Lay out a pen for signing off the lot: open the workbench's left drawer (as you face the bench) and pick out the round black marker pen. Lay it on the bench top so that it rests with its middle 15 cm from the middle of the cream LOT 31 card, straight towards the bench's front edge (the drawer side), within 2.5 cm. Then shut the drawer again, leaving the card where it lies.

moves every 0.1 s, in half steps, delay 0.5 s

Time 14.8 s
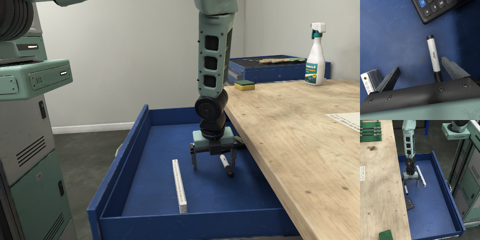C518 R519599427504595531600495503107e510464378

R500500500
hold
hold
hold
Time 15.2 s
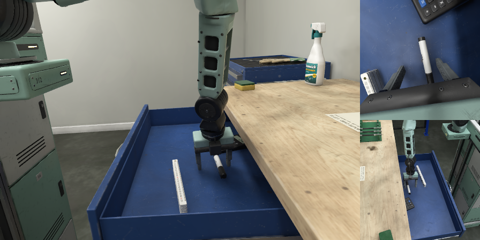C518 R519599427504595531600495503066e510464378

R498498500500500500472
hold
hold
hold
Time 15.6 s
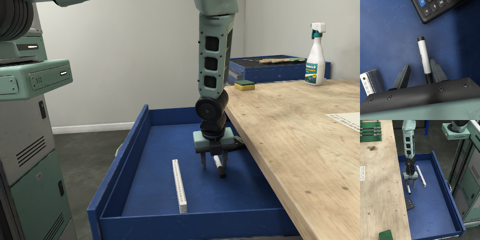C518 R519600427504595531600495503051e510464378

hold
hold
R498500500500500500476
hold
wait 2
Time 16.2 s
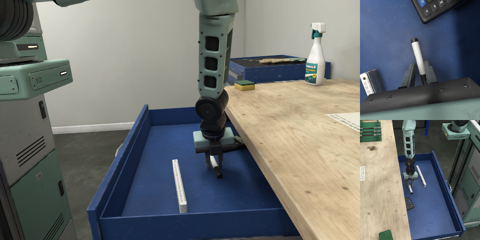C518 R519599427504595531600495503023e510464378

hold
hold
R494480501
R490458502
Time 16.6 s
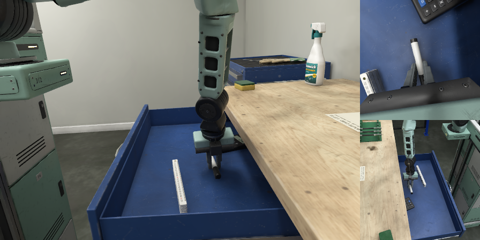C518 R519600427504595531600495503015e510464378

R486428501
R484408500500502500500
R484390500500504500500
R484384502500506500500
R488382501500506500500
R494384499498508500500
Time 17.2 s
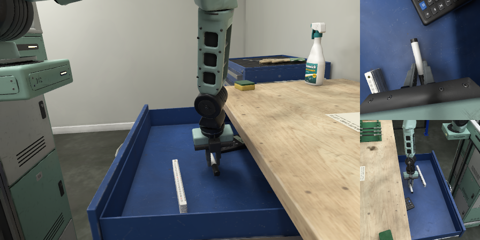C518 R518594427504595531600495503015e509457378

R515390492498512500500
R538400487500516500500e422418542
R571422479500520500500e443452537
R593448475500524500500e475486531
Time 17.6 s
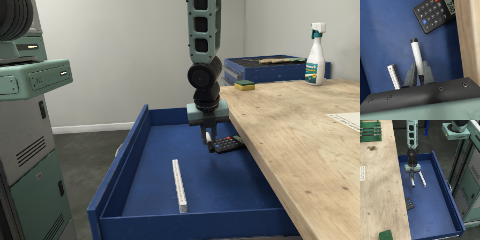C518 R515573427505595531600495500015e499435379

R606476470500526500500
R614490468500526498500
R613502466500524498500
R614502468500526498500
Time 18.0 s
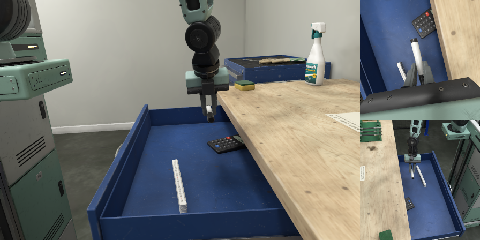C518 R519553425507595530600495493015e487420385

R612504469500524500500
R610510469500524500500
R604524471500520498500
R588536474500514498500
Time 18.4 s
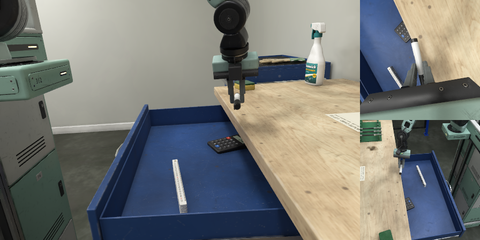C518 R539547420512595529597495476015e485421390

R564538482500508498500
R538532489
R516518496
hold
